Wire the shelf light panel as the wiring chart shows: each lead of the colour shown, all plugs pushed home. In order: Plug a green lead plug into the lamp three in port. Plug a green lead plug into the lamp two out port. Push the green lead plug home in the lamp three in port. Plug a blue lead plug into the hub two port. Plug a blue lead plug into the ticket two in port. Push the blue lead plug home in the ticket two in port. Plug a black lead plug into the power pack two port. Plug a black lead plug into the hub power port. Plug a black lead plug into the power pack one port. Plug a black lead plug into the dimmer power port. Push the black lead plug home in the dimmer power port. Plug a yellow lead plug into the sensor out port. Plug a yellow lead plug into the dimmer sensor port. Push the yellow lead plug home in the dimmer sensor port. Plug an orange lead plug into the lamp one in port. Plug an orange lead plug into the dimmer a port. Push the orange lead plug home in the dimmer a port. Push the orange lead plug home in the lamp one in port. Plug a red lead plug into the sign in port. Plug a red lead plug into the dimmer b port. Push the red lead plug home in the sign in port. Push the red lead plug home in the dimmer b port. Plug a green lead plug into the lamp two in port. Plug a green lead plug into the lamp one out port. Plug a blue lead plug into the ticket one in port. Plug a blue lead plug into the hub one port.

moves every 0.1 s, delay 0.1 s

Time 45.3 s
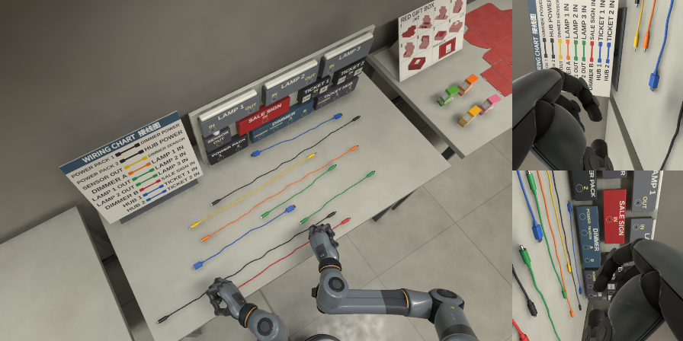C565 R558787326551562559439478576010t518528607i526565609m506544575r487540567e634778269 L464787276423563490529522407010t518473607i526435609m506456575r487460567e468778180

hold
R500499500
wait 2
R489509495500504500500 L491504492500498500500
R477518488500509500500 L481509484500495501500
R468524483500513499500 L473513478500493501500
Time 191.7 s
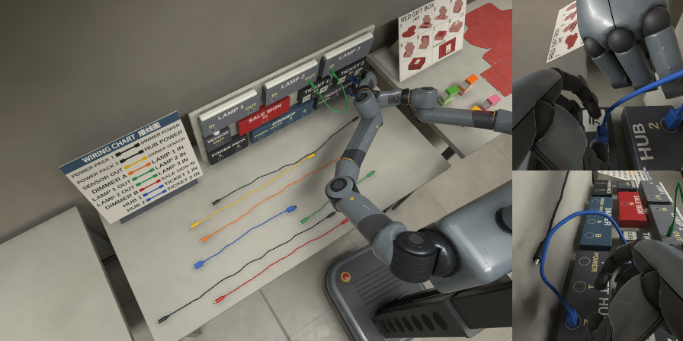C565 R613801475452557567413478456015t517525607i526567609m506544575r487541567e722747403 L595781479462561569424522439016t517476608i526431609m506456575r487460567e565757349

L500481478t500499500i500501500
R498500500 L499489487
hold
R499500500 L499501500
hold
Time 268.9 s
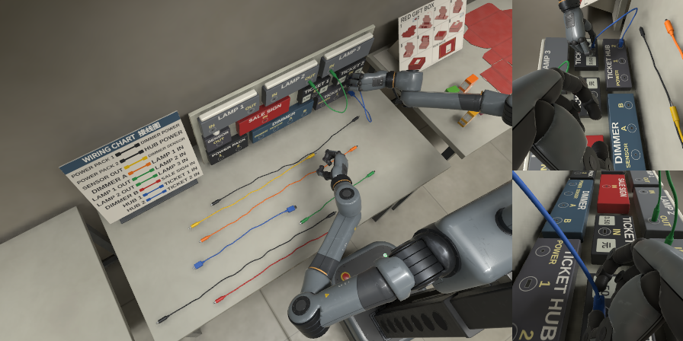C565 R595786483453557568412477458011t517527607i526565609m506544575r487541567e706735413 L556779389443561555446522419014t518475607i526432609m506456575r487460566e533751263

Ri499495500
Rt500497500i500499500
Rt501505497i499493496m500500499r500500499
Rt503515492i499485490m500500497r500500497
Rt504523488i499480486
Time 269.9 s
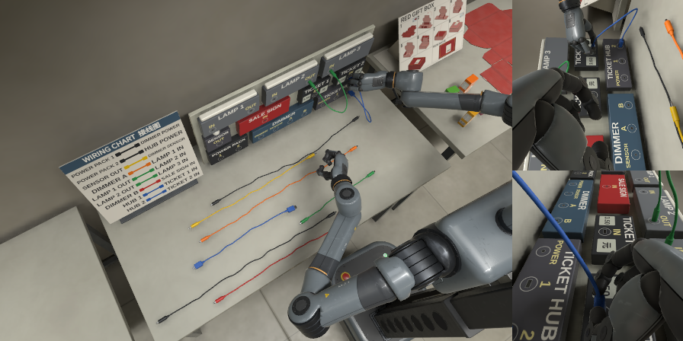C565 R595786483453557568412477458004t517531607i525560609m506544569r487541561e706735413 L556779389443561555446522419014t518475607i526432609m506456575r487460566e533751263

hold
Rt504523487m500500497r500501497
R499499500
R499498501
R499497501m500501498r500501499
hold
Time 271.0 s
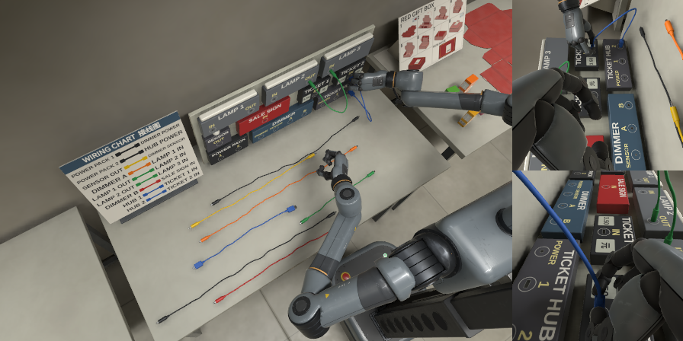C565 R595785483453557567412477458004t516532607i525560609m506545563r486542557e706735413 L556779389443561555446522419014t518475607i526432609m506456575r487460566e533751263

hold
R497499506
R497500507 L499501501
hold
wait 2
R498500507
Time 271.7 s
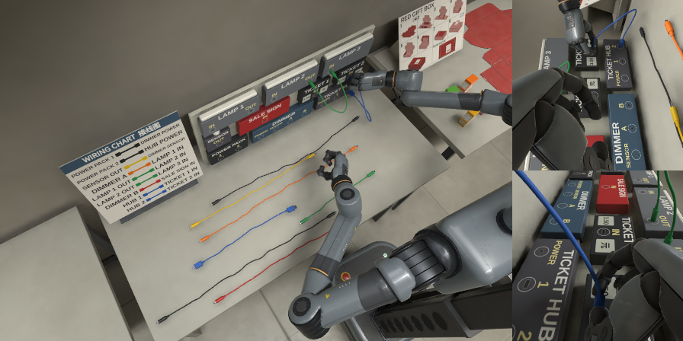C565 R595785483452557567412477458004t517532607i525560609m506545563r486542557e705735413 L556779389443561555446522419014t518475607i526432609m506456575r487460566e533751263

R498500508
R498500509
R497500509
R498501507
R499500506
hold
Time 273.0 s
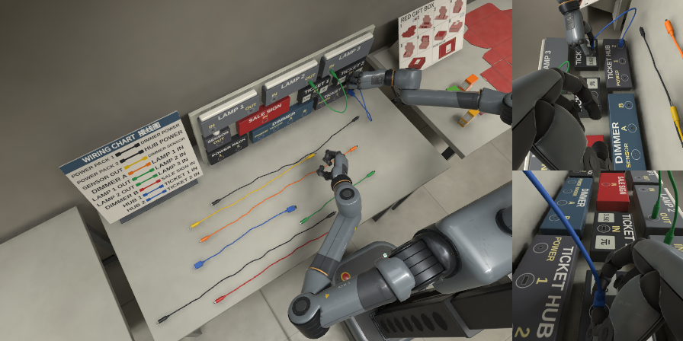C565 R594785485452556567412477458004t515532607i525560609m506545563r486542557e704734414 L556779389443561555446522419014t518475607i526432609m506456575r487460566e533751263

R500500502t505517492i499483489
Rt502506498i500493497
R500500502t500499500i500501500
Rt500498500
Ri500502500
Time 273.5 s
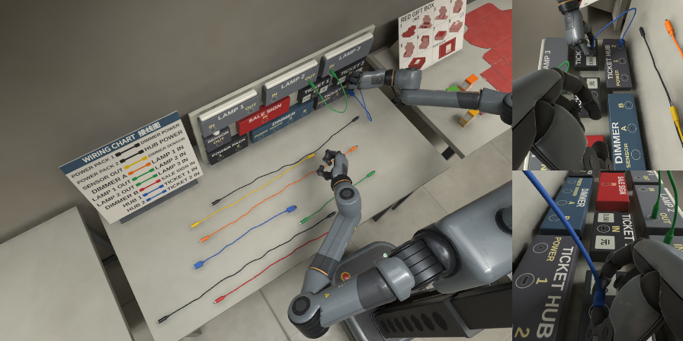C565 R594785485453556568412477458005t516531607i525560609m506545563r486542557e704734414 L556779389443561555446522419014t518475607i526432609m506456575r487460566e533751263

Rt500497500i500502500
Rt499496501i500504500
Rt500497500
Rt500499500i500503500m500499502r500499502
Rt501500500m500500506r500499505
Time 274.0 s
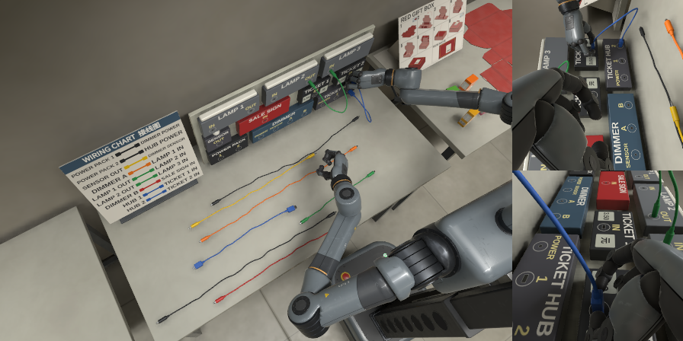C565 R594785486453556568412477458012t515527607i526565609m506545563r486542557e704734414 L556779390443561555446522419014t518475607i526432609m506456575r487460566e533751263

R500500499t502500500m500500506r500498506
R502501497m500500506r500498506
R504501494m500500505r500499505
R504500493m500499505r500500504
R505501494
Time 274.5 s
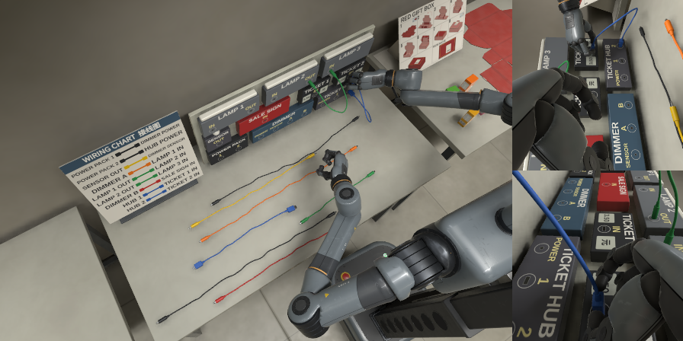C565 R595786484453557568412477458012t517527607i526566609m506544571r487540564e706735413 L556779390443561555446522419014t518475607i526432609m506456575r487460566e533751263

R504501493
R503501494
R502500496
hold
hold
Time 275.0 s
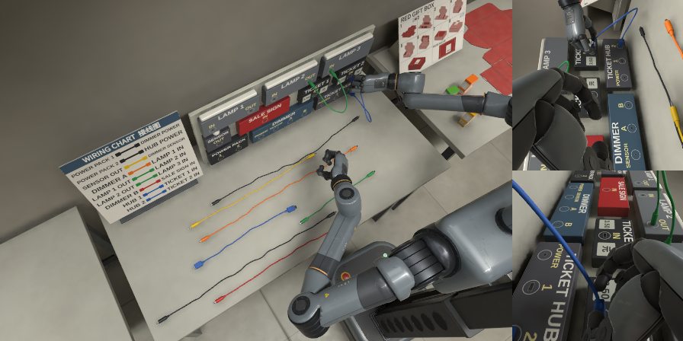C565 R597786481453557568412477458012t517527607i526566609m506544575r487540567e709736412 L556779389443561555446522419014t518475607i526432609m506456575r487460566e533751263

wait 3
R501499500t500502500i500497499
Rt500505500i499495499
hold
Ri499495500
hold
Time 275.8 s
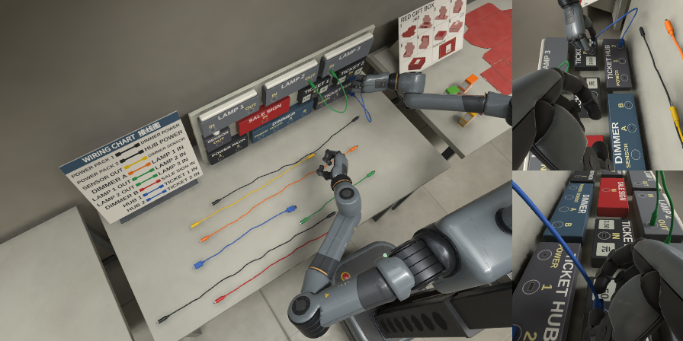C565 R597786481453557568412477458006t517530607i525562608m506544575r487540567e710736412 L556779389443561555446522419014t518475607i526432609m506456575r487460566e533751263

Rt500501500
R500500500t500501500
Rt500502500
Rt501502499i500496499r500500499
R499500502t500501500i500500501r500500501
R498500503i500501500r500500501
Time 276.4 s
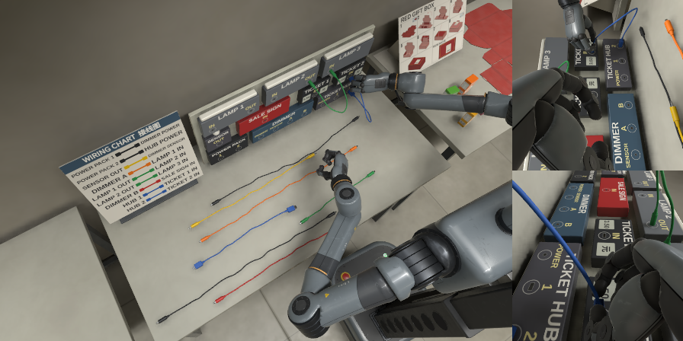C565 R597786481453557568412477458000t518534607i525557608m506544575r487540566e709736412 L556779389443561555446522419014t518475607i526432609m506456575r487460566e533751263

R498500503r500500501
R498499504i500501500
R498499504t499500501
R497499504t498499502
R497500504
Rt497499502
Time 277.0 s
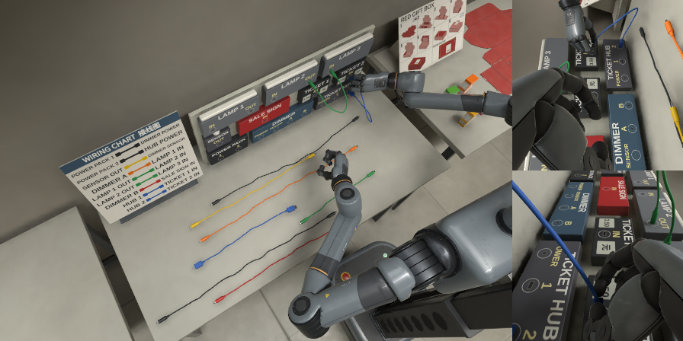C565 R597786482453557568412477458000t519535606i525559609m506544575r487540567e708736412 L556779389443561555446522419014t518475607i526432609m506456575r487460566e533751263

hold
Rt496498503
hold
hold
R497499504t496498503
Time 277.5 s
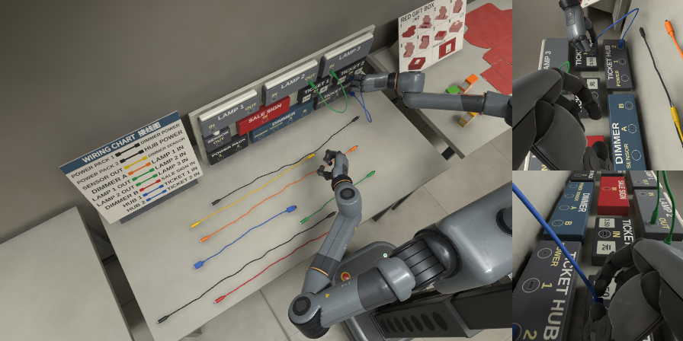C565 R597786482453557568412477458000t519534607i525559609m506544575r487540567e708736412 L556779389443561555446522419014t518475607i526432609m506456575r487460566e533751263

Rt495498503
hold
Rt495499503
hold
hold
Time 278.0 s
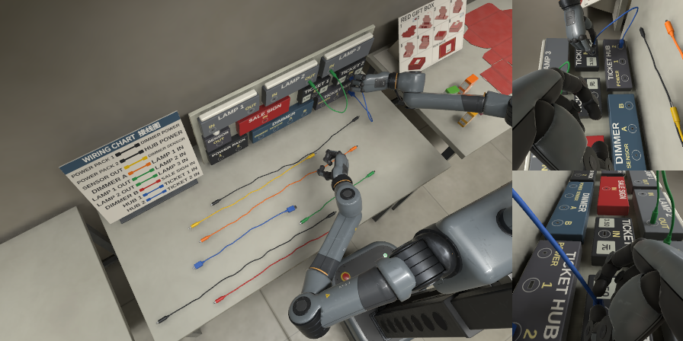C565 R597786482453557568412477458002t517533607i525559609m506544575r487540567e708736412 L557779389443561555446522419014t518475607i526432609m506456575r487460566e533751263

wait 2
R496499504
R496499503t496500502
R495498503500503500500
R495497504501505500500t497501502
R494497504501506500500
R495498504500506500500
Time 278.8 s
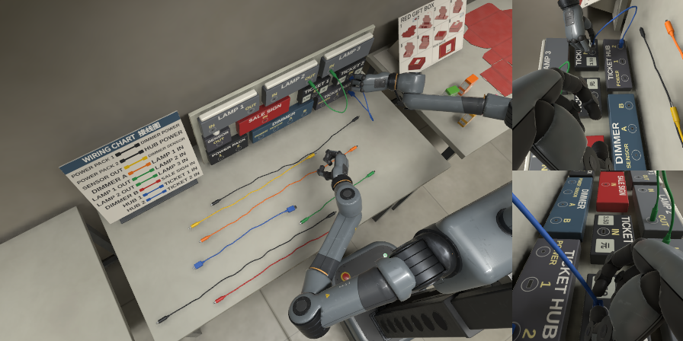C565 R597785482456556570411477462002t517533608i525559609m506544575r487540567e709739411 L556779389443561555446522419014t518475607i526432609m506456575r487460566e533751263

Rt497501502
hold
hold
hold
R496500503500498500500t498501501
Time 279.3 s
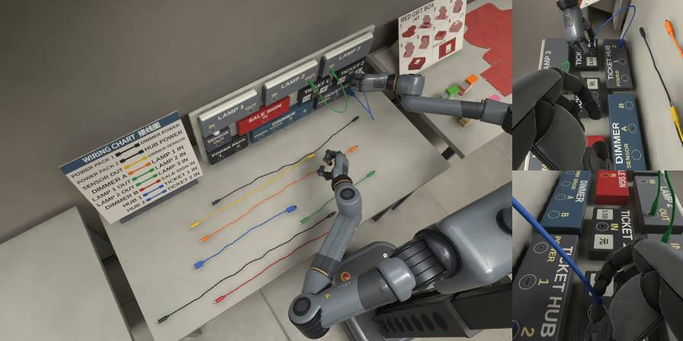C565 R597785482459556572409477467001t517534608i525559609m506544575r487540567e710743410 L556779389443561555446522419014t518475607i526432609m506456575r487460566e533751263

R497500502500497500500
R498501502500496500500
R498501501500496500500t499499500i500498500
Rt501504498i500496498m500500499r500500499
Rt502510495i499491495m500500497r500500497
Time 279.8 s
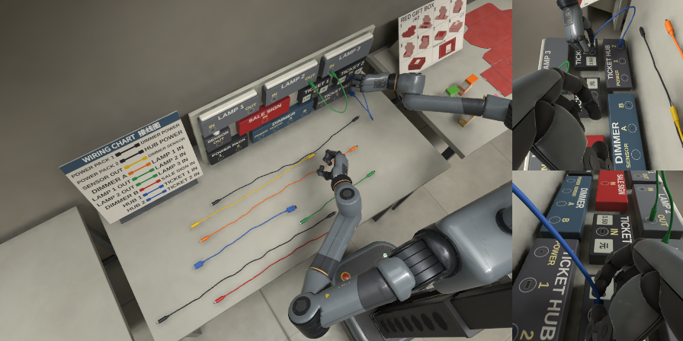C565 R596785481455556570411477462000t517534608i525558609m506544575r487540567e710739411 L556779389443561555446522419014t518475607i526432609m506456575r487460566e533751263

R499500502t503516492i499486491
Rt502511495i499490494m500500497r500500497
R500500501t502507498i500493497m500500497r500500497
Rt502506499i500495498m500500497r500500497
Rt502504499i500496499m500500497r500500497
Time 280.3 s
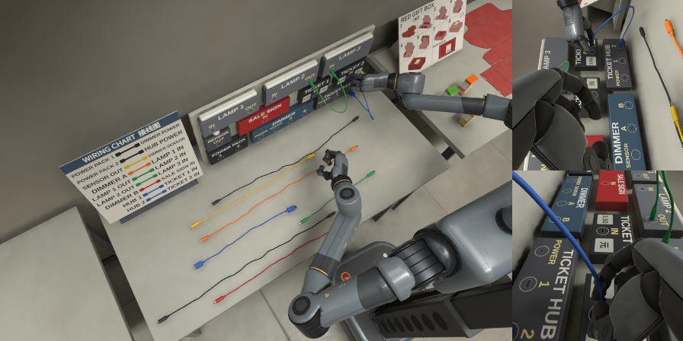C565 R597785482455556570411477462000t517538606i525554607m506544570r487540563e710739411 L556779389443561555446522419014t518475607i526432609m506456575r487460566e533751263

Rt502503500i500497499m500500497r500500497
Rt501502500i500498499m500500497
Rt501501501i500499500r500501498
R498501502t501500500m500501500r500501500
R497502503m500500502r500501501
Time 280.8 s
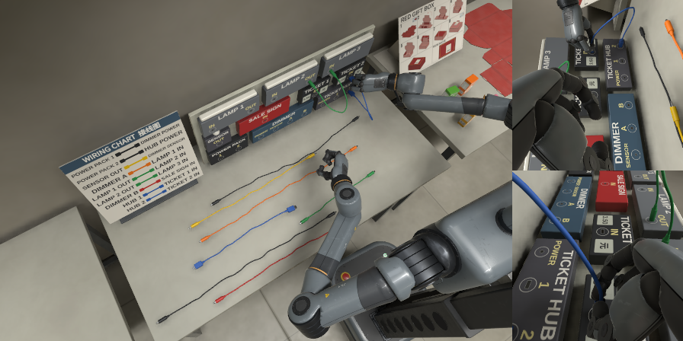C565 R597785481455556570411477462000t517538606i525555608m506544566r487541559e710739411 L556779389443561555446522419014t518475607i526432609m506456575r487460566e533751263

R497502504t500500501i500499500m500500503r500500503
Rt500500501m500500504r500499503
R497501505i500500501r500499503 L499501501
R497501506m500500503r500500502
Rr500500502
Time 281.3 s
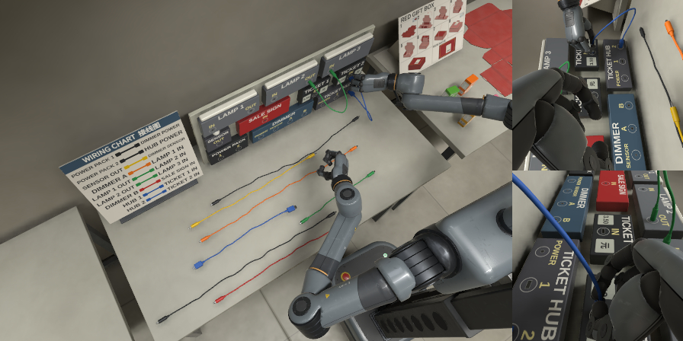C565 R596785482455556570411477462000t518537606i525555609m506544570r487540563e709739411 L556779389443561555446522419014t518475607i526432609m506456575r487460566e533751263

Rm500500502
hold
Rr500500501
hold
R497502506m500500501
R496502506
R496501507
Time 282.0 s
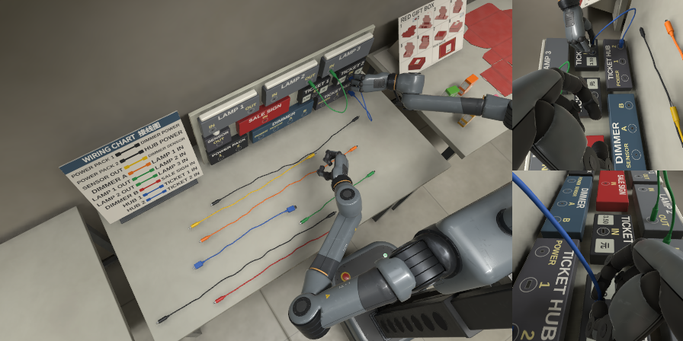C565 R596785482455556570411477461000t518537606i525555609m506544573r487541565e709739411 L556779389443561555446522419014t518475607i526432609m506456575r487460566e533751263

R496501508
Rt499500502
R495502509
hold
hold
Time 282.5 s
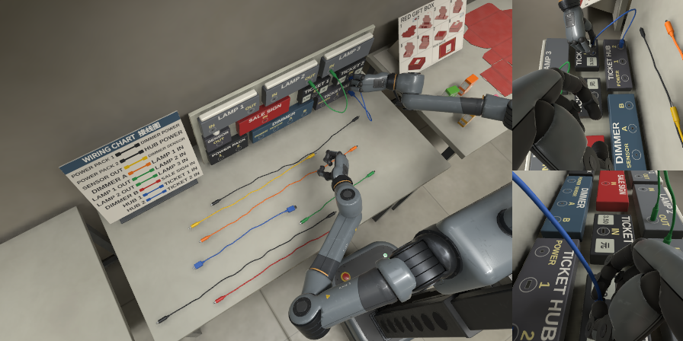C565 R596785482455556570411477461000t518537605i525555609m506544573r487541565e708739412 L557779389443561555446522419014t518475607i526432609m506456575r487460566e533751263

Rt499501502i500499500m500500499
Rm500500498r500500499
Ri500499499r500500498
Rm500500498
R496501510t499502501m500500498r500500498
R495501510t500503501i500497499m500500497r500501498
R495502510t500505500i500494498m500500497r500500497
R495502510t500507499i499492497m500500497r500500497
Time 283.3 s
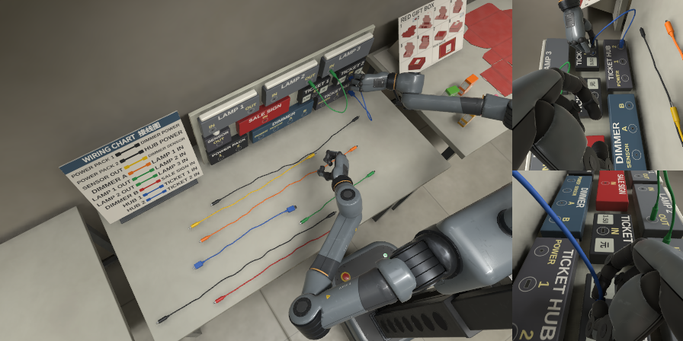C565 R596785482455556570411477461000t518537605i525555608m506544569r487541562e708738412 L557779389443561555446522419014t518475607i526432609m506456575r487460566e533751263

Rm500500497r500500497
Ri500494497m500500497r500501497
Rt501505500i500496498m500500497
Rt500503501i500497499m500501498
R495500507i500498499r500501499
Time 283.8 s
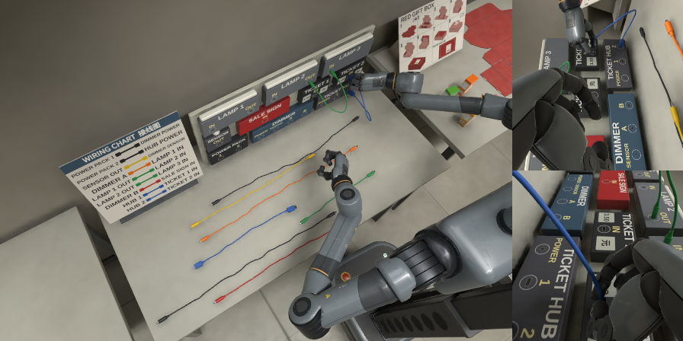C565 R596786483455556570411477461000t518538605i525554608m506544564r487542557e707738412 L556779389443561555446522419014t518475607i526432609m506456575r487460566e533751263

R494500507t500502501m500500501r500501500
Rr500500501
R494500508m500499502r500499502
Rt500503501m500500501
Rt501504501i500496499m500500499r500501500
Rt501505500r500501499
Ri500496498r500501498
R495500507m500501499
R496499505i500496499
R497499502
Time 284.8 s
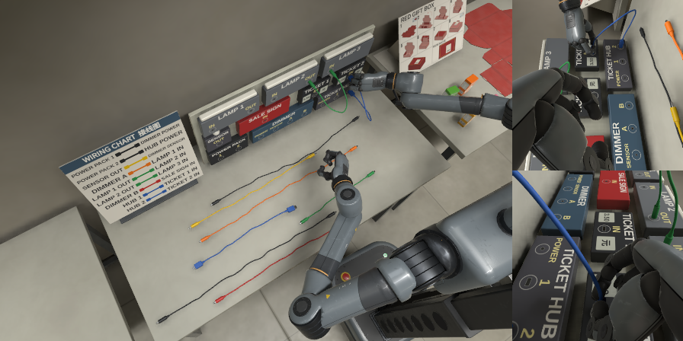C565 R596786483455556570411477462000t518537605i525554608m506545564r486543557e707738412 L557779389443561555446522419014t518475607i526432609m506456575r487460566e533751263

R499499500
R499499499t501504500i500497498
R499499499t500500501i500501499m500499502r500499502
R500499500t500493502i501508500m500500506r500499505 L500500500
Rt500489502i501513501m500498508r500498509
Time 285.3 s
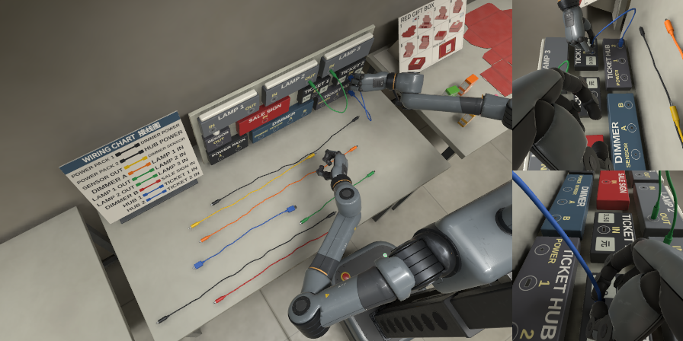C565 R596785483455556570411477462000t517537606i525555608m506545565r487542558e708739412 L556779389443561555446522419014t518475607i526432609m506456575r487460566e533751263

Rt499488502i501512501m500499508
Rt499489501m500500505r500499505
Rt500496500m500500503
hold
R501498499t500502500m500500501
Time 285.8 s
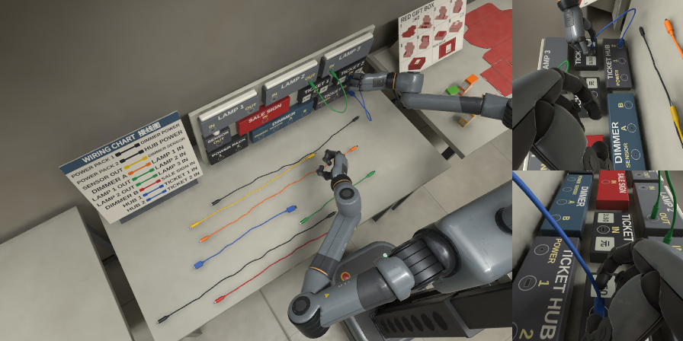C565 R596785483455556569411477462016t517523608i526568609m506544574r487540566e708738412 L556779389443561555446522419014t518475607i526432609m506456575r487460566e533751263

R505490496500499499500t500501500
R510481494499498499500
R514478493498497498500
R515482493497497498500
R509489496498498499500
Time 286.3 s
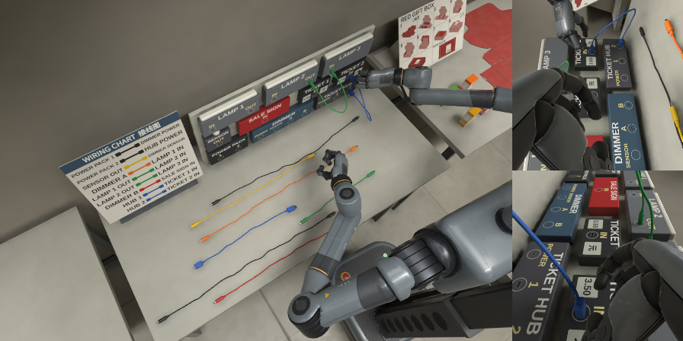C565 R601777480454558567411478459015t517525608i526568609m506544575r487540566e713730412 L556779389443561555446522419014t518475607i526432609m506456575r487460566e533751263

hold
L499500500
hold
hold
hold
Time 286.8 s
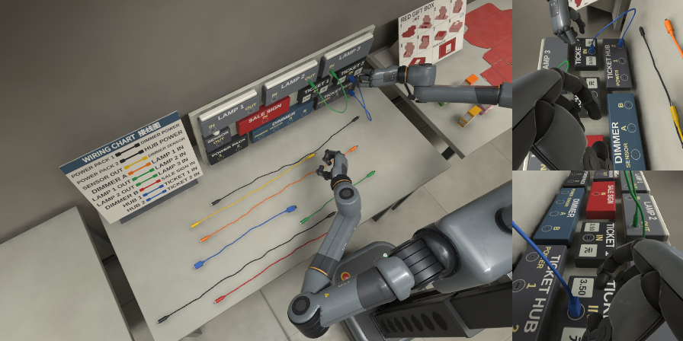C565 R602776479454560566412478458015t517525608i526568609m506544575r487540566e715725412 L556779389443561555446522419014t518475607i526432609m506456575r487460566e533751263

R507500496499504500500i500499500 L491505488500499500500t500499500i500502499
R515500491499509500500t501504498i500495498m500500499r500500499 L481510475500498500500t500494499i499506498m500500498r500500499
R524500486500513500500t500502500i500498500m500500499r500500501 L476513466500496500500t500499500i500502499m500499500r500501500
R530498484501516500500t500504499i500497499r500500499 L475513463500493500500t501494498i500506498m500500498r500500498
R534499486501518500500t500508498i499493497m500500497r500500498 L477512466500490500500t500501501i500499501m500500501r500500501
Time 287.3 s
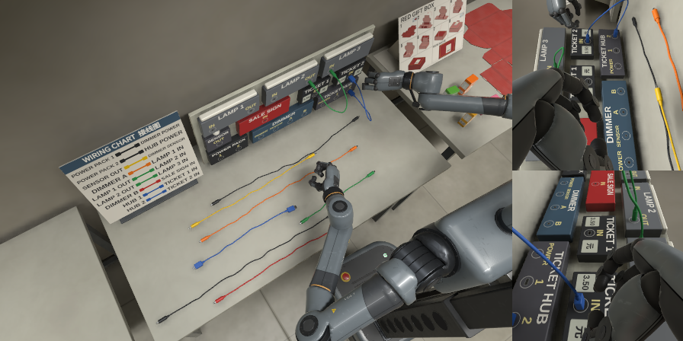C565 R610776475464561571407478472011t518527607i526565608m506544574r487540567e723734407 L548784378441562552449522417009t518472607i526436608m506456574r487460566e537747251

R534500487500519500500t500499500i500499500m500500501r500500501 L480510470500488501500t500498500i500503500m500501500r500499500
R533500486500519500500t501504499i500495499m500500499r500500499 L483509474500487501500t499502501i500497501m500500501r500500501
R533500485500519500500t500496502i501504503m500500502r500500501 L486507477500486501500i500498501m500500501
R533500484500519500500 L489505480500485500500
R531500484500519500500i500504501r500500501 L491503482499485500500e514508494
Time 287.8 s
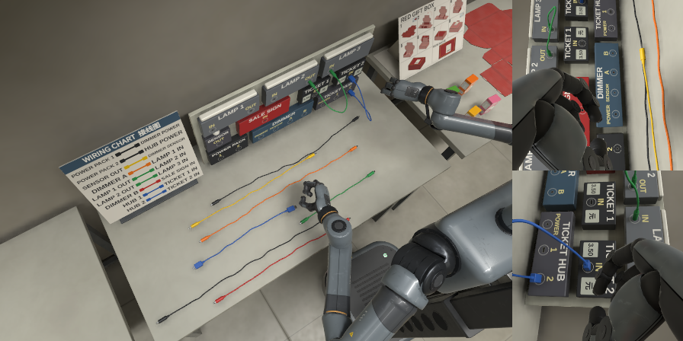C565 R630776467491561579403478506006t518530607i525562608m506544574r487540566e736752391 L538789363430561537470522407009t517471607i526436609m506456575r487460566e552749236

R531500484500519500500i500502500 L493502485499485500500e510509498
R531501485500518500500 L495501488500484500500e510514501
R531501484500518500500 L497500490500484501500
R531501484500519500500 L499499492500485501500
R531501484500519500500 L501498495500485500500
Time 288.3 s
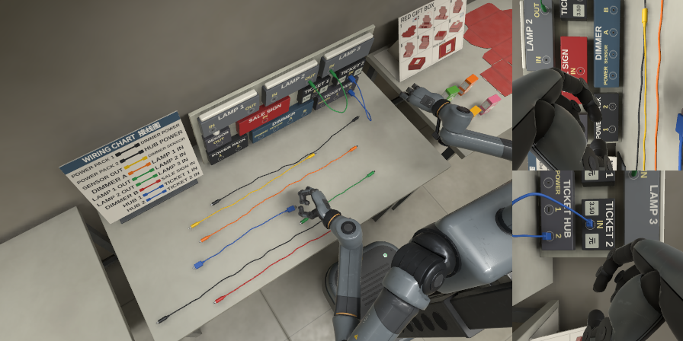C565 R649776458519561577411477539010t517528608i526565609m506544575r487540566e742760377 L534789354422561515498522403009t517472607i526435609m506456575r487460566e559755235

R531501484499519500500e505506486 L502497497500484500500
R531501484499518499500 L504495500500485500500
R531501484500518499500 L506494502499486500500
R531501484500519500500 L509493505499486500500
R531502484499519500500 L511493508500486500500e508531538
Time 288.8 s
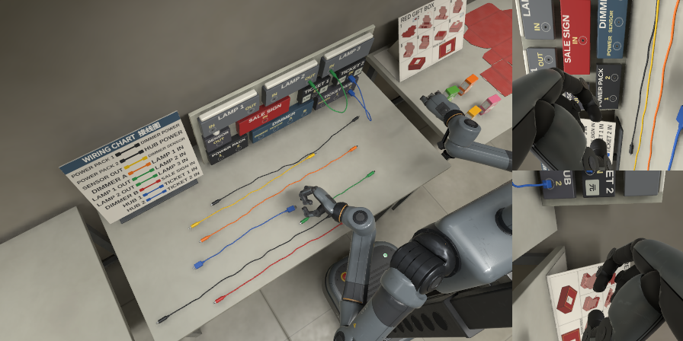C565 R668776448544561566430477568010t517528608i526565609m506544575r487540566e745763368 L536787353421561493526522406009t517472607i526435609m506456575r487460566e565771245

R530502484499518500500 L514491513500487500500
R530502485500518500500 L517489517500488500500
R531501485500519499500 L521486523500490500500
R530502485499518500500 L524485528499492500500e521523559
R525502488499515500500 L524485529499494500500e532519553
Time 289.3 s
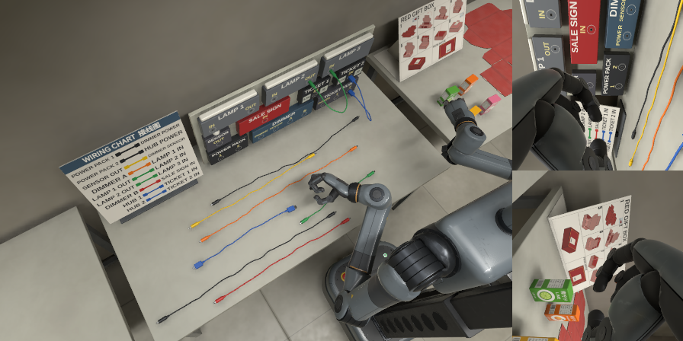C565 R686776439564561547458477588010t517528608i526565609m506544575r487540566e746767360 L546781362425561476546523414009t517472607i526435609m506456575r487460566e570787270

R518501491500511500500 L521487525500497500500e536513540
R509501495500506500500 L512493514e523506521
L503498504
R498499499
hold
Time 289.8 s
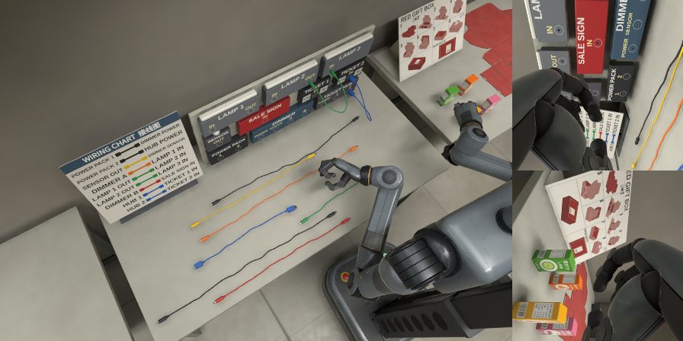C565 R693777435570562537470477593010t517528608i526565609m506544575r487540566e746769356 L553777370426561472550522416009t517472607i526435609m506456575r487460566e583793288

hold
hold
R500501500
hold
R500501500
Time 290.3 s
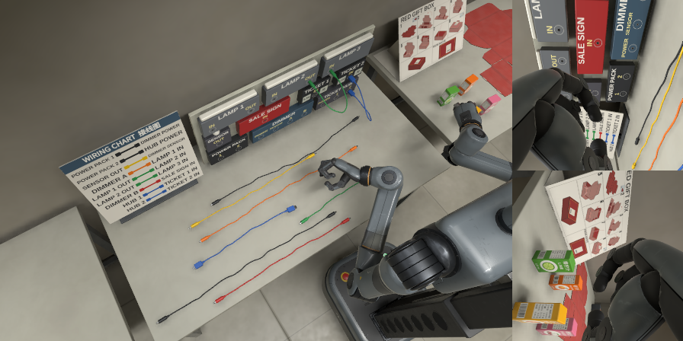C565 R693777435570562537470478593010t517528608i526565609m506544575r487540566e746769357 L553777370426561472550522416009t517472607i526435609m506456575r487460566e583793287

hold
hold
hold
B500500498
B500500492
B500500483
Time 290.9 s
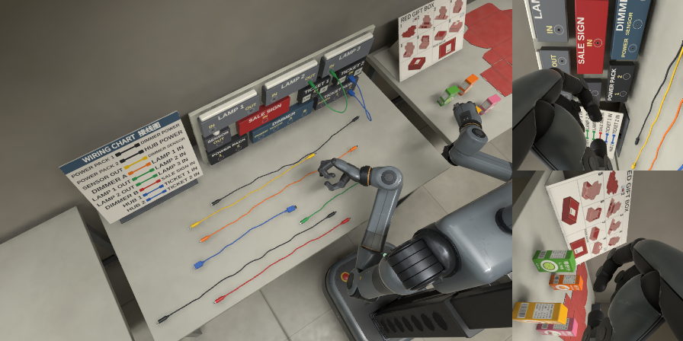C565 R693777435570562537470478593010t517528608i526565609m506544575r487540566e746769356 L553777370426561472550522416009t517472607i526435609m506456575r487460566e583793287

B500500474
R501500500 B500500466
L501500500 B500500459
B500500452
L501500501 B500500445
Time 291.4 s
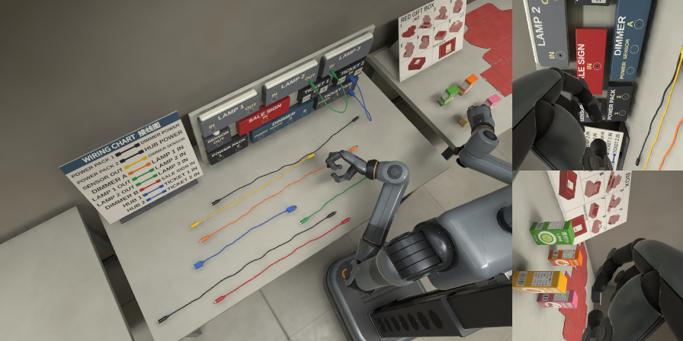C565 R707777430573562530480478595010t517528608i526565609m506544575r487540566e751769346 L561777380423561480541522411009t517472607i526435609m506456575r487460566e582793295

R501500500 B500500439
B500500434
B500500430
R500499499 B500500425
B500500422
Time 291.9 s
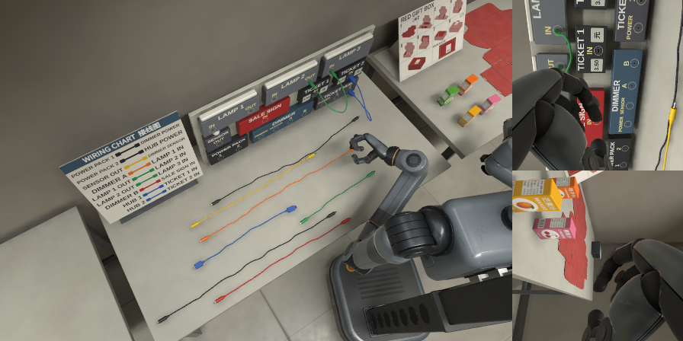C565 R737777413578562512503478597010t517528608i526565609m506544575r487540566e759768321 L582777399421561499519522404009t517472607i526435609m506456575r487460566e583793311

R500500499500501500500 B500500420
B500500419
R500500500 B500500418
B500500418
B500500419
